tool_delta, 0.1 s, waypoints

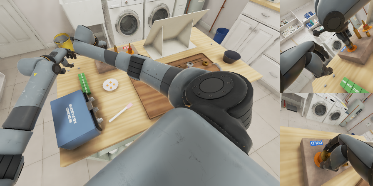R -260 499 639, -3 100 -2, 33 3 94, 37, tips 16 19 124, 26 72 125, 6 73 125, -13 42 58. L -388 440 511, 4 88 46, -8 47 -88, 32, tips 17 -23 124, 26 -71 125, 6 -71 124, -15 -71 121. Base. Head -40 57. Camera 588, 0 83 55, 100 0 0

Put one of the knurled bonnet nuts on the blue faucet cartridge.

R499500501501499484501t500499500i500500499m500500500r500500500 L500500499501500500501t500500500i500500500m500500500r500500500 B500500500 E502498
